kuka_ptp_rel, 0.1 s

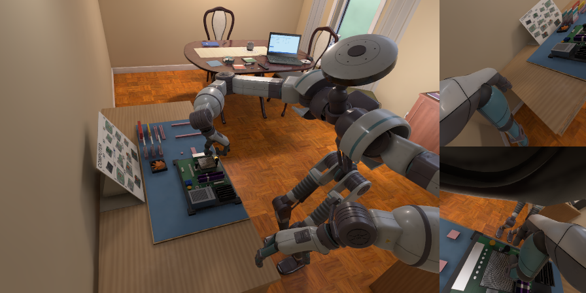R joints 101 51 -78 112 108 -102 -107, 558 -203 125, 14 -2 -99, -98 17 -14, 14, tips 24 33 133, 26 81 136, 9 55 93. L joints 56 100 -29 129 85 -49 18, 557 415 237, -1 1 -100, -94 34 1, 119, tips 22 14 152, 30 -130 154, 6 -130 154. Torso joints 429. Base. Camera 918 674 949, -31 -72 -63, -94 33 9

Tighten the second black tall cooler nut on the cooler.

R: PTP_REL {A1 -0.68, A2 -0.24, A3 -0.19, A4 -0.90, A5 1.09, A6 -0.41, A7 -0.57}
R: GRIP(11.9)
R: SET_thumb({thumb_x 0.1, thumb_y -5.2, thumb_z -1.3})
R: SET_index({index_x 0.4, index_y -2.1, index_z -1.9})
